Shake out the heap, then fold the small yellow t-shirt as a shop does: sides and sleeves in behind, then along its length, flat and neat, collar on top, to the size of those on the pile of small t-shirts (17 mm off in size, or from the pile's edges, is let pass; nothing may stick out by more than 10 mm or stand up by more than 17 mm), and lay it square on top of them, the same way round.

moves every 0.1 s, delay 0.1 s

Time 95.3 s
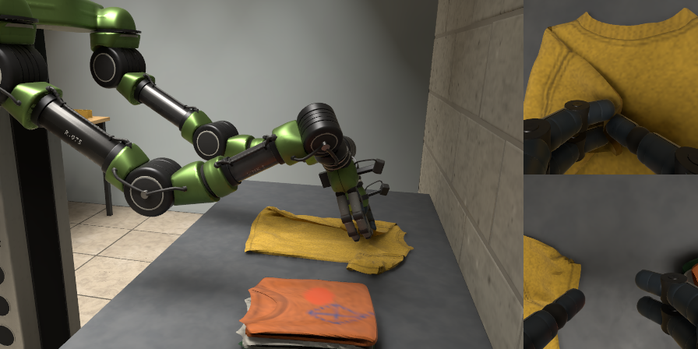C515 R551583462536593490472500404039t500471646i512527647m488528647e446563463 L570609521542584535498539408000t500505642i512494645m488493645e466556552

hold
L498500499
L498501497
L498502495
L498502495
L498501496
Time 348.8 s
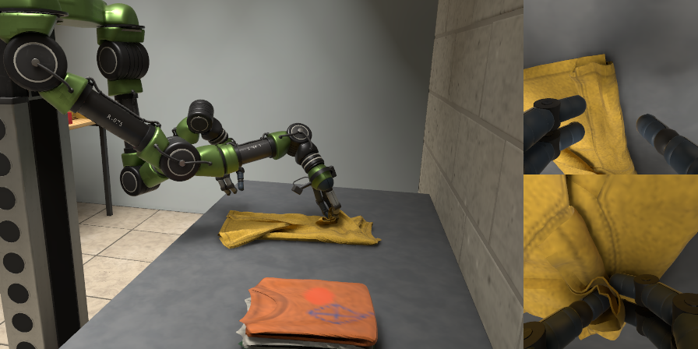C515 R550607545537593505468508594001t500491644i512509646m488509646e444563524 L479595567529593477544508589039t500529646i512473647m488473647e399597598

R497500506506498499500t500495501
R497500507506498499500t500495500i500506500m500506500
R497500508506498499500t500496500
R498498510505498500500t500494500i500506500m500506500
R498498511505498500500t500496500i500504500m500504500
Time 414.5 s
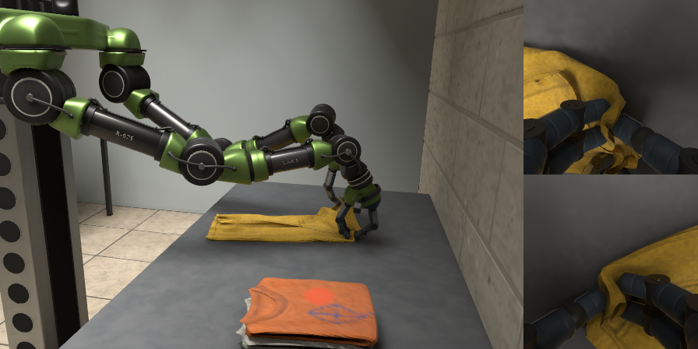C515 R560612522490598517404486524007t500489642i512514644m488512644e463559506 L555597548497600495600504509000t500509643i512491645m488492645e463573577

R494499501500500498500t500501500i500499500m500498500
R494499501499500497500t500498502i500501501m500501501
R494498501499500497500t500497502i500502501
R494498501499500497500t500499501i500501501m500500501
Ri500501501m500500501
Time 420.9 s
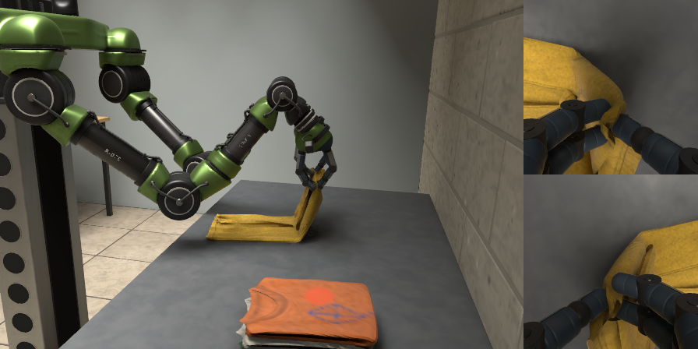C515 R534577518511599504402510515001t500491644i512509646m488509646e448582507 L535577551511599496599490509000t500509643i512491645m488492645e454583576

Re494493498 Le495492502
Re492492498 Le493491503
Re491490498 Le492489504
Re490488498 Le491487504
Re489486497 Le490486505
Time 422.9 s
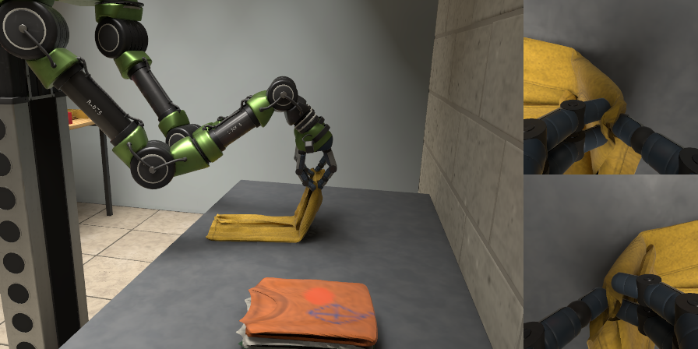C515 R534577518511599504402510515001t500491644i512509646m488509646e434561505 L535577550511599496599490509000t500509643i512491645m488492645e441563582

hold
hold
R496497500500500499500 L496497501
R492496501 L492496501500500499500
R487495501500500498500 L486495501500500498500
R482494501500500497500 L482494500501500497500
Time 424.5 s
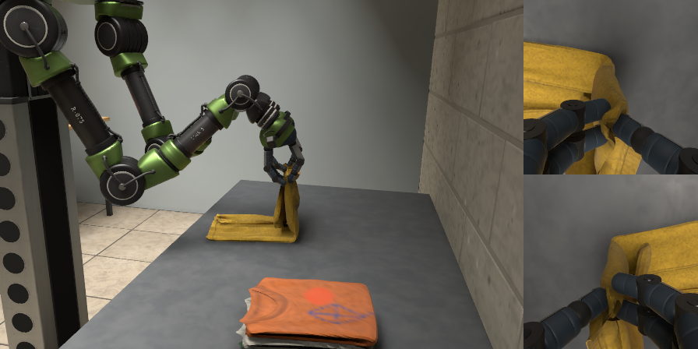C515 R514574519523597502404522515001t500491644i512509646m488509646e416572504 L515574551522597497597478509000t500509643i512491645m488492645e424572585

R471505501500500496500 L471505500500500495500
R471506500500500495500 L471506501501500495500
R472507500499500495500 L472507500501500495500
R472508500499500495500 L472508500501500495500
R473509500499500496500 L473509500501500496500
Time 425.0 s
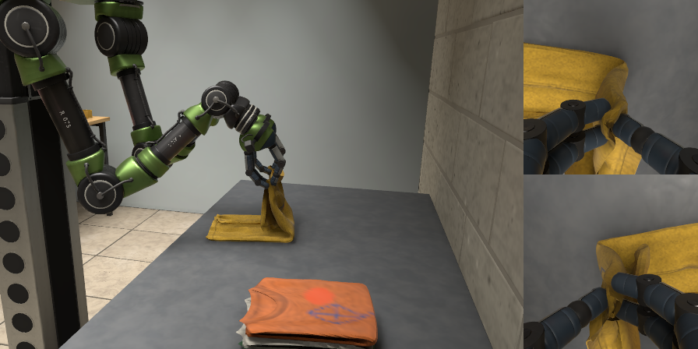C515 R503576519529596501405529514001t500491644i512509646m488509646e403577502 L504576551529596498595471509000t500509643i512491645m488492645e412577589

R473510501499500496500 L473510501500500496500
R474511501499500496500 L474511501500500496500
R474511500499500495500 L474512501500500496500
R475513500500500495500 L475513500501500495500
R475514500500500495500 L475514500501500495500
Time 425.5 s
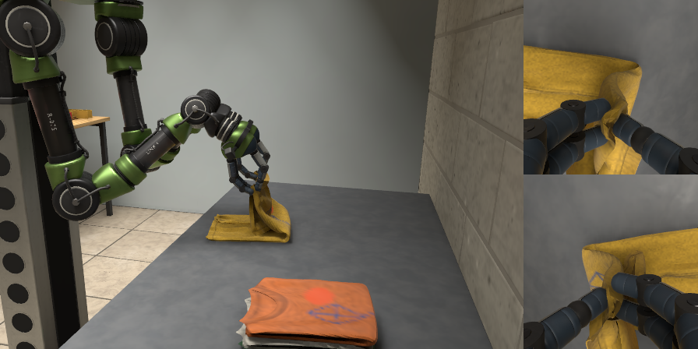C515 R493580519535594500407534514001t500491644i512509646m488509646e390580498 L494580552534594498594466509000t500509643i512491645m488492645e401579595

R476516501500500496500 L476516500501500495500
R476517501499500496500 L476517500500500496500
R477518501499500496500 L477518500500500496500
R478519500499500495500 L478519501500500496500
R479519500499500495500 L479519501500500495500
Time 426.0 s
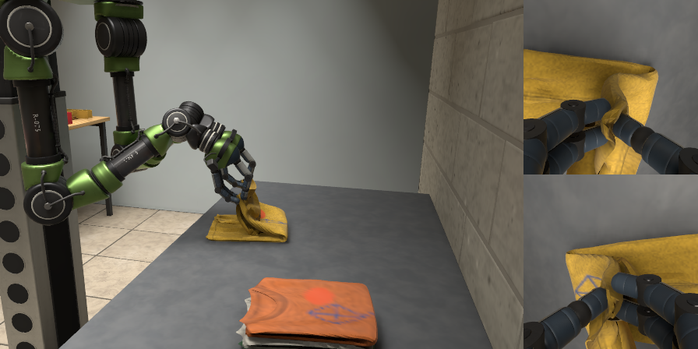C515 R484587520540592499409540514001t500491644i512509646m488509646e376581493 L485587552540592499591460508000t500509643i512491645m488492645e391581602

R480520501500500495500 L480519501500500495500
R481520501500500496500 L481520500500500495500
R482521501500500496500 L482521500501500496500
R483520500499500496500 L484521500501500496500
R485519500499500496500 L485519501
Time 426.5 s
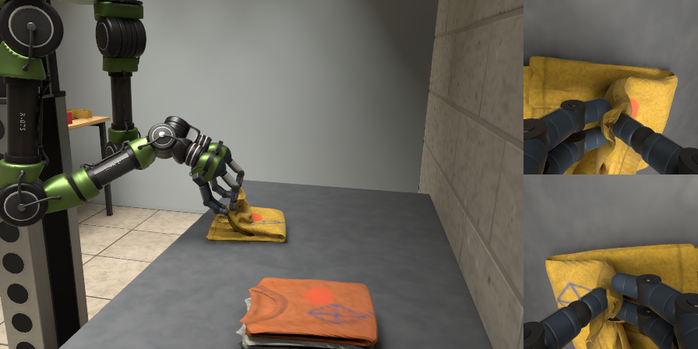C515 R477595520546589498412545514001t500491644i512509646m488509646e364579487 L478595552546589499589455508000t500509643i512491645m488492645e383580611

R488515500 L488515501500500497500
R491512500500500498500 L491511501
L495507500
R497504501500500499500 L497504500
hold
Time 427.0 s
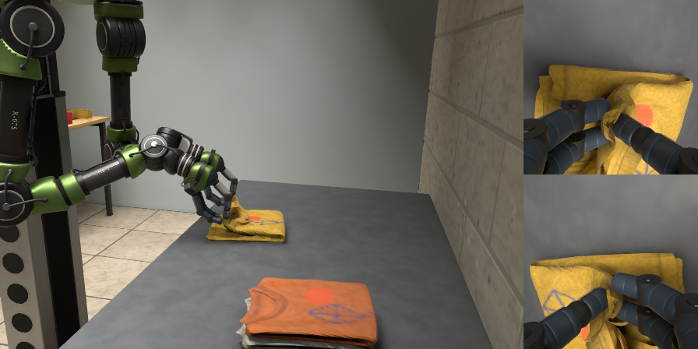C515 R474600520548587498413548513001t500491644i512509646m488509646e357578483 L475600552548588500587452508000t500509643i512491645m488492645e379579616

R499500500
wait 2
R498498500 L498497500
R497496501 L497496500
R495494501 L495494501
R494493501 L494493501
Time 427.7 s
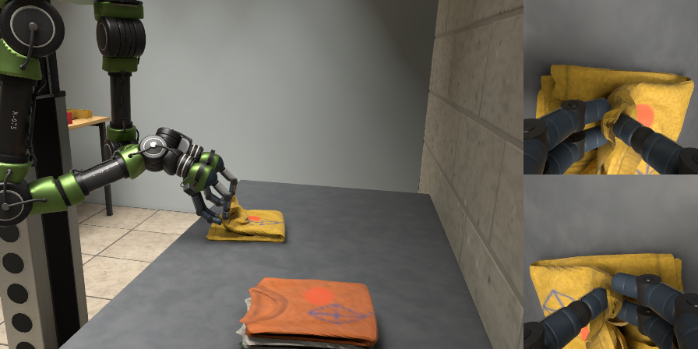C515 R473600520549587498414549513001t500491644i512509646m488509646e357578483 L474600552548588499587452508000t500509643i512491645m488492645e379579616

R492493501 L492493502
R491493502 L491493502
R491496502 L491496502500500499500
R491499502 L491499502
R491503501500500499500 L490504501
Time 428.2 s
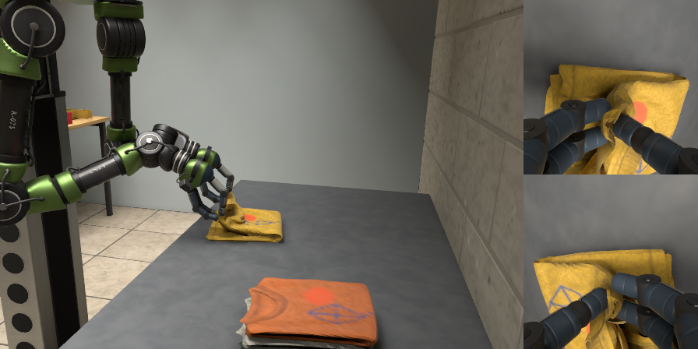C515 R471598520549587498414549513001t500491644i512509646m488509646e356577481 L472597552548587499587452508000t500509643i512491645m488492645e378579617

R490506501 L491506501500500499500
R491509501 L492509501
R493510501499500499500 L493510501500500499500
R495511501 L494511501
R495511500 L495511500
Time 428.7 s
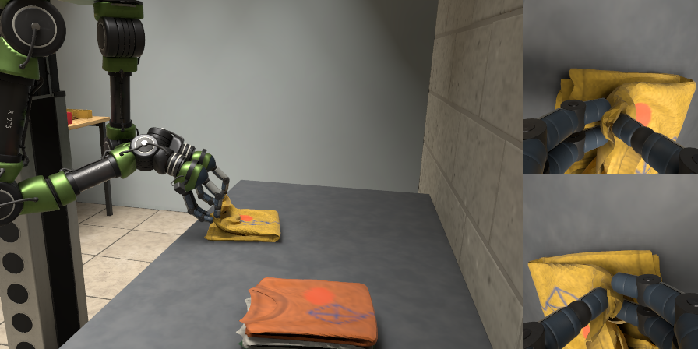C515 R468600521550587498414550513001t500491644i512509646m488509646e353576479 L468600553550587499587451508000t500509643i512491645m488492645e377578621

R496510500 L496510500
R497509500 L497509500
R498508500 L498508500
R499506500 L499506500
L499504500
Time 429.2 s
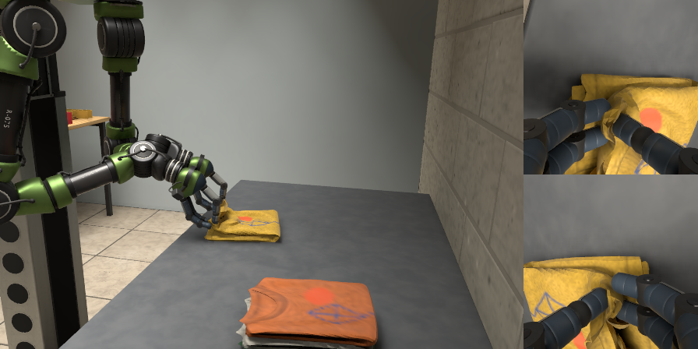C515 R466604521550587497414550513001t500491644i512509646m488509646e352576477 L467604553550587499586450508000t500509643i512491645m488492645e376578622

hold
hold
R499500500
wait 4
R500500501
hold
hold
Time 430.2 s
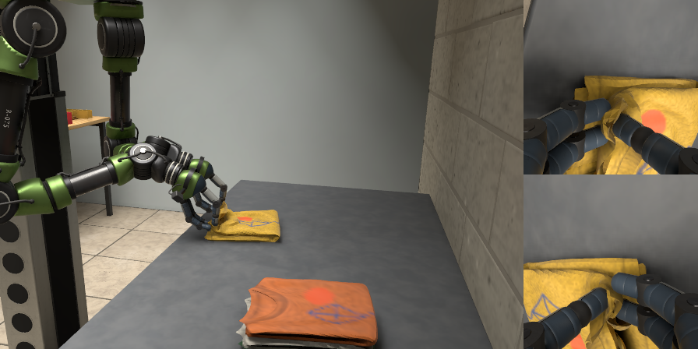C515 R466605521550587497414550513001t500491644i512509646m488509646e352576477 L467605553550587499586450508000t500509643i512491645m488492645e376578622

R500500500
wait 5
R499500500501500502500 L499500500500500502500t500496499
R498501501501500503500t500501500m500499500 L498500500500500503500t500497499i500502499m500502499
R498501501501500505500t500496501i500503501m500503501 L498501500500500505500t500498500m500501500
R497501501501500506500t500494501i500505501m500505501 L497501500500500507500t500499500i500499500m500499500
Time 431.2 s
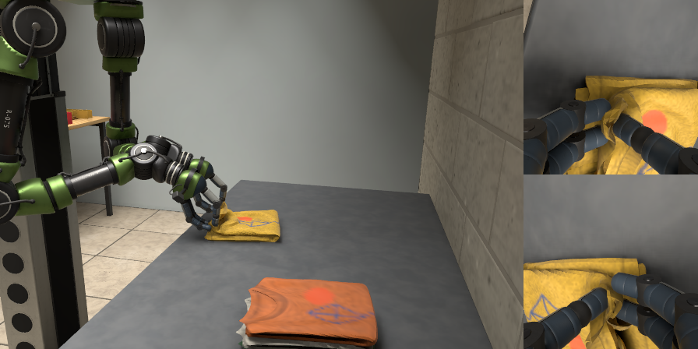C515 R466605521548588498413548513001t500491644i512509646m488509646e353576478 L467605553548588499587452508000t500509644i512491645m488492645e377578622

R496501501501500508500t500493501i500505501m500506500 L496501500499500508500t500504501i500496501m500495501
R495501500501500509500t500493501i500506501m500506500 L495501500499500509500t500509501i500492501m500492501
R495501500502500510500t500496500i500504500 L495502500499500509500t500507501i500494501m500494501
R494502500502500510500t500495500i500506500m500505500 L494502500499500510500t500509501i500492501m500492501
R494502501502500510500t500497500i500504500 L494502500499500510500t500505500i500496500m500495500
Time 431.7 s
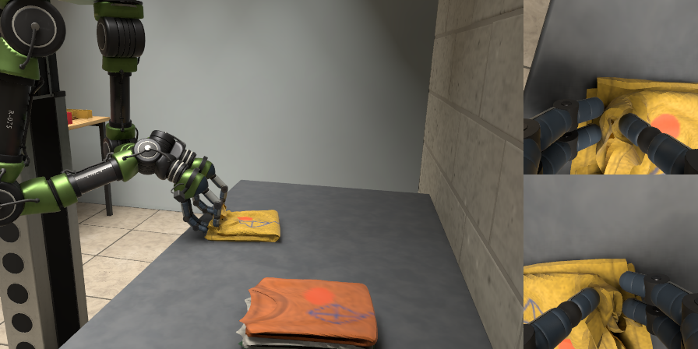C515 R465606521540592499409539514017t500482646i512516647m488516647e354577480 L465606553539592499592461509014t500516645i512485646m488485647e377579620

R493502501501500510500t500495500i500506500m500506500 L493501500499500510500t500506500i500494500m500493500
R492502501501500510500i500504500m500504500 L492501499499501510500t500503500m500496500
R490502501501500510500t500495500i500505500m500505500 L490501499499500510500t500505500i500494500m500495500
R489502501502500510500 L489502500499500510500m500496500
R487502501502499509500t500496500i500504500m500504500 L487502500499500509500t500504500i500496500m500496500
